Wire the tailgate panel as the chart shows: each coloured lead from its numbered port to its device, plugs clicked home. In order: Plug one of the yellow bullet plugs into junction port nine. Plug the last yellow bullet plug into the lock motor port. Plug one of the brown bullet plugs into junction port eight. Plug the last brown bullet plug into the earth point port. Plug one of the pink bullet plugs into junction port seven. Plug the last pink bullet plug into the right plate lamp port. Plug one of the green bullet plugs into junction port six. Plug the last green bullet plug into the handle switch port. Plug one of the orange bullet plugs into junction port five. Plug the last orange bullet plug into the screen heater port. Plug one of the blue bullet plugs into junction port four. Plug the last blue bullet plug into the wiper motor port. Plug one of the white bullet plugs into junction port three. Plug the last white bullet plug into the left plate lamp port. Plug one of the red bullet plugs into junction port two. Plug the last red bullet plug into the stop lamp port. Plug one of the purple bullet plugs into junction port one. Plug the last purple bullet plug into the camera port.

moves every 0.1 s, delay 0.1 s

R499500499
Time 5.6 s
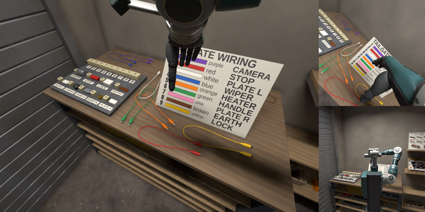C548 R516553331501600500523500597096t515488623i521606624m504606625r487607622l472604602e582492266 E513547

Rm500498500
Ri498500500m500481499r500489501l500498501
Ri496500500m500456485r500458494l502476507
Ri495500500m502445462r502437467l506446496
Rm502459456r503450448l507439468
Ri498500500m502483469r502477457l505462455
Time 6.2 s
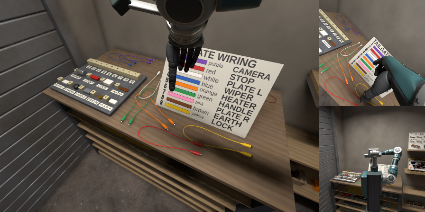C548 R516554331500600500523500597073t515488623i516605624m505547591r489543590l477549597e582492266 E513547

Rl501489465
Rm500499494l500500486
Rm500500496r500500498l501500497
R498497499r500500498l501500498
R498492499r500500498e500493500
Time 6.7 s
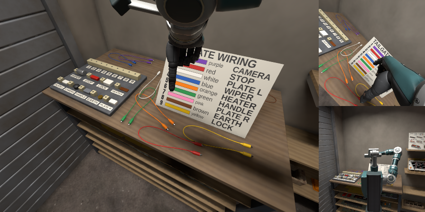C548 R516553331500600500523500597072t515488623i515605624m506544575r490539569l479538563e582492266 E513547

R498484499r500500498e500485501
R499478499l500500499e500479501
R499473499e501478500
R499473499r500501499l500501499e501478499
R499476499e500478500
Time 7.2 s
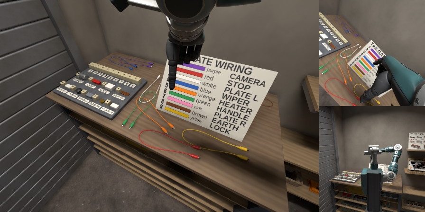C548 R516552331501600500523500597072t515488623i515605624m506544575r490539567l479538561e582491266 E513547

R498478499r500501499e500478500
R498478499e500479501
R498479499e500479501
R499479500e501479501
R499479499e500479501
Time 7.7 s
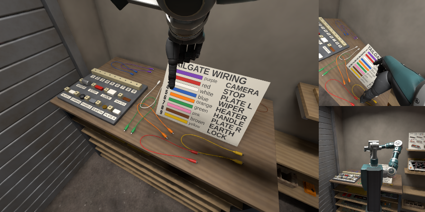C548 R516552331501600500523500597072t515488623i515605624m506544575r490540567l479539560e582491266 E513547

R499479499e500479501
R498482499e500479501
R498488499e500484502
hold
R499500499
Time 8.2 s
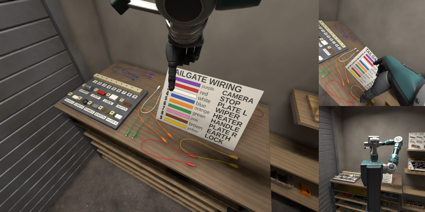C548 R516554331501600500523500597072t515488623i515605624m506544575r490540567l479539560e582492266 E513547

hold
hold
hold
B499502504
B497508516
B494516534
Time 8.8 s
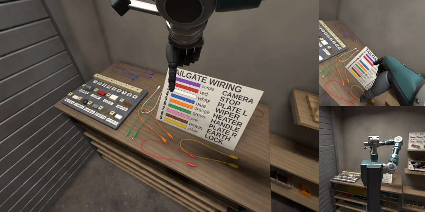C548 R516554331500600500523500597072t515488623i515605624m506544575r490540567l479539560e581492267 E513547

B491525551
B489530562
B488532565
B489529560
B492523548
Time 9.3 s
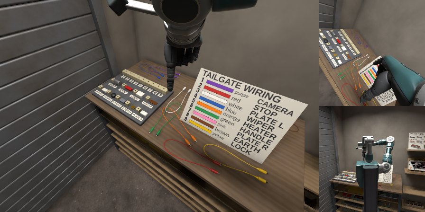C548 R516554331501600500523500597072t515488623i515605624m506544575r490540567l479539560e580491267 E513547

B495514531
hold
hold
hold
hold
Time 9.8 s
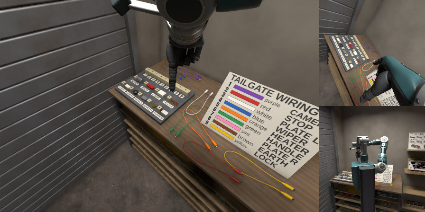C548 R516554331501600500523500597072t515488623i515605624m506544575r490540567l479539560e583492266 E513547

hold
hold
hold
hold
hold
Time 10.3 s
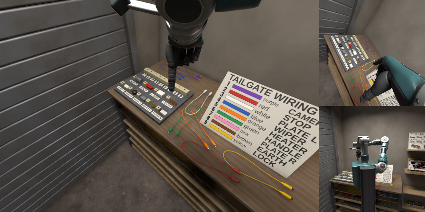C548 R516554331501600500523500597072t515488623i515605624m506544575r490540567l479539560e583492266 E513547

R505505496500495501500t500504501i500497501
R512510492500490501500t500509502i500491502
R522517488501484502500t500511501i500489501
R529521485501480503500t500512500i500488499
R535526482500475504500t500510496i500489493e558542474
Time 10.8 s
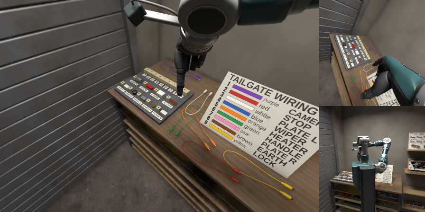C548 R523559328498600500507500600056t515498625i516595626m506544575r490540567l479539560e598500262 E513547

R538529481500472504500t500510490i500488485e559550467
R539531480500471504500t500512483i500489484e554557463
R540532480499471504500i501490489e546559460
R540532480498471504500t501510491i502490496e536557460
R540531481498470503500t501511497i501490500e527551462
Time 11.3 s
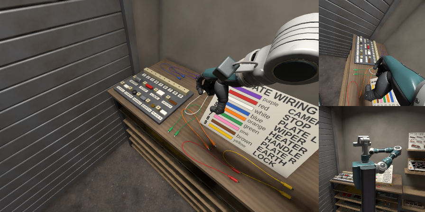C548 R542574318491600496458500591029t516515608i516575608m506544575r490540567l479539560e622528243 E513547

R540531481498470503500t501510499i500495500e518544467
R539531481498470503500t501508500i500495500e512535472
R539531481498470502500t500499499i501496498m500500499r500500499l500500499
R539531481497470502500t499495500i500498500
R540532481496470501500t500499500i500499500
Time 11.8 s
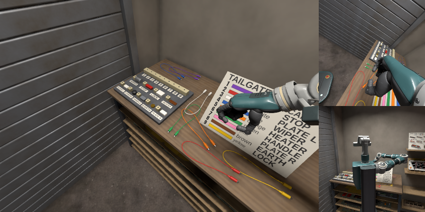C547 R563591308490599486418500558014t517525606i518566607m506544574r490540566l479539560e628545231 E513547

R540532481496470501500t501503500m500500501
R539531481496470500500
R538531481496469500500t500503499i500496499m501500500
R538532481496469499500t500508497i501491496m500500497r500501498l500500498e499503513
R538533481496470499500t500501500i500499500m500500499r500501500l501500500e498501516
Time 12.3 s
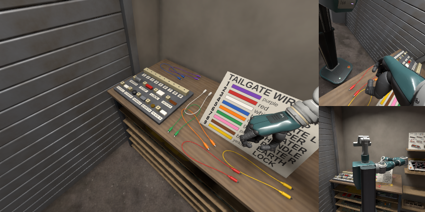C547 R584608297497597475400499508011t517528606i518564607m507544574r490540566l478539559e628550233 E513547

R537534481496470498500i499504501m500500501r500500501
R536536481496469497500t500497502m500500502
R534540482496469497500l500500501
R531543484496470496500
R528543486497471496500e495508522
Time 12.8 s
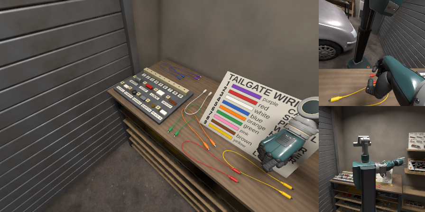C547 R604627287512595471410499457011t517528606i517566607m506543574r490540566l479539559e627553242 E513547

R524542488497473496500
R519538489498477496500
R515534490499481497500
R511525493499485498500
R507518495499489498500
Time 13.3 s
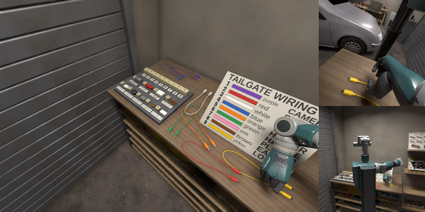C548 R616646281528593475434500425011t517528607i517566607m506543574r490540566l479539560e625558250 E513547

R504511497500493498500
R502506498500496499500
R500502499
hold
hold
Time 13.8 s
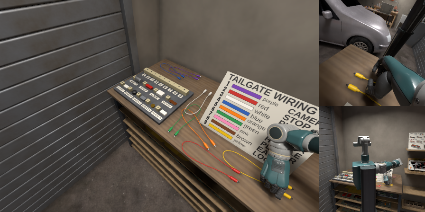C548 R618651281532592477441500419011t517528607i517566607m506543574r490540566l479539560e624559251 E513547

hold
hold
R498499499
R498498498
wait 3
R502504500502501502500
R505508500504501504500
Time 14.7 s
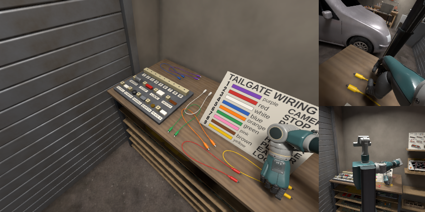C548 R618651281531592477441500419011t517528607i517566607m506543574r490540566l479539560e625559250 E513547

R508511499505502506500
R508511499506502506500
R506509500505502505500
R503506500503501504500
R501502500
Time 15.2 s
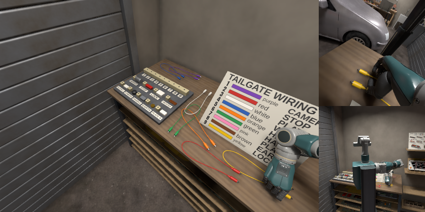C547 R621656281521596484439500421011t517528607i517566607m506543574r490540566l479539560e625561247 E513547

hold
R499499499
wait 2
R499501499
R499502499
hold
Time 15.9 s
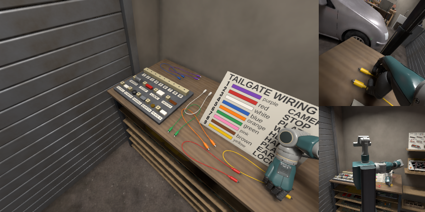C548 R622657281520597484439500421011t517528607i517566607m506543574r490540566l479539560e625562247 E513547

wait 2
R499501499
R499502499
hold
R498500500
hold
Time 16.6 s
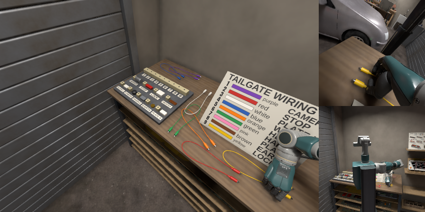C548 R622658281521597484439500421011t517528607i517566607m506543574r490540566l479539560e625562248 E513547

hold
R499501499
R499503499
hold
hold
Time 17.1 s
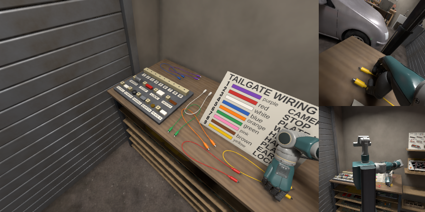C548 R622659281521597484439500421011t518528606i517566607m506543574r490540566l479539560e625562248 E513547

hold
R502500497498500497500
R506499494496501494500
R508500492494501493500
R508500492494500493500
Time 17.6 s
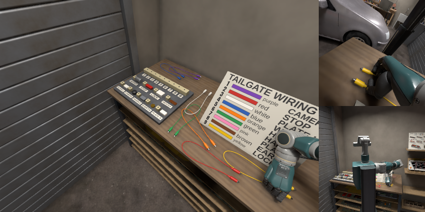C548 R624659279527594480438501422011t517528606i517566607m506543574r490540566l479539560e625563249 E513547

R506501493495500494500
R504502495497500496500
R502502496
Ri500500501
Rt500499501
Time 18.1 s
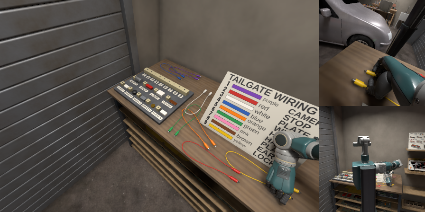C548 R627659277532592476438501421011t517529606i518566607m506543574r490540566l479539560e625563250 E513547

hold
Rt500502501i500498501
Rt500504501i500496501
R500501498i500495500
R500501498t500504500i500495500
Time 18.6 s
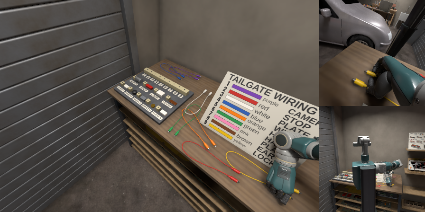C547 R627658277532591475438501421007t517531606i518562608m506543574r490540566l479539560e625563250 E513547

R500501498i501495500
Ri500495500
R499500498t500502500i500495500
Rt501502499i501497499r500500499
Rt501510495i502490495m500500497r500500497l500500498
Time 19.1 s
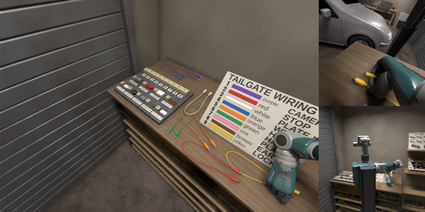C548 R627658277532591475438501421002t517533607i518557608m506543574r490540566l479539560e625563250 E513547

Rt502517491i503485490
Rt501513494i502487493m500500497r500500497l501500497
Rt501509496i501492496m500500497r500500497
Rm500500497r500500497l501501497
Rt501511495i501490495m500500497r500500497
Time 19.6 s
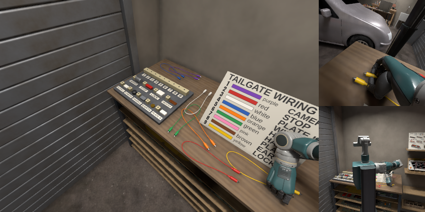C548 R627659277532591475438500421001t518534606i519556607m506544569r490540561l479540556e624563250 E513547

R499500499m500500497r500500497l500500498
Rt501513493i501488493m500500497r500501497l500500498
Rt502515492i500486492m500500497l500500498
Rt502515492i498487492m500500497r500501498l500501498
R499499499t502516491i499486491m500501498
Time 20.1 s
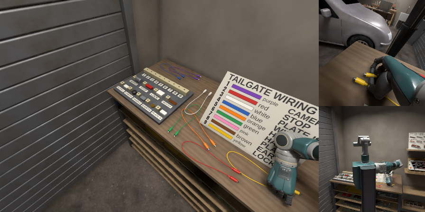C547 R627658277532591475438500421000t517534606i520556608m506544564r490541558l479540552e624563250 E513547

R499490499t502518490i502484490r500501499l500501499
R498478500500501500500t502517491i502485491m500501499l500501499
R497463501501504501500t502512494i502489494m500501499r499501499
R495454502501508502500t502509496i501492496r499501499l500501499
R493446506503516503500t502510495i502491495
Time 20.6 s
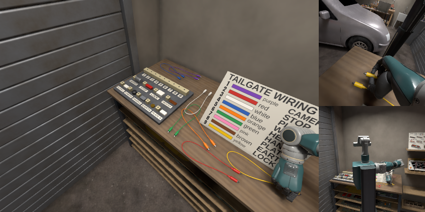C548 R626645278529592475434500425001t517534606i519556608m506545563r490542556l478542551e626558243 E513547

R490443509505524504500t502512494i502489494r500501499
R488442511506529505500t502514493i502488493
R487443510506530505500t503515491i503486491
R487444510507530504500t503517490i503485490e502491474
R487446510508531503500t503518489i502483489e501492472
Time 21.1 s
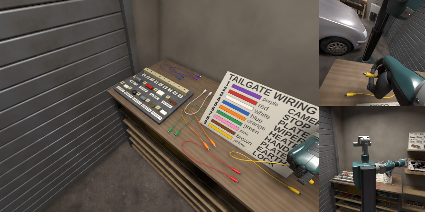C548 R620617283510596476407501464001t517535606i519556608m506545562r490543555l478542551e629553229 E513547

R487449510508531503500
R487452508508530502500
R488454508508530501500
R487456508508530500500
R487459508508530499500
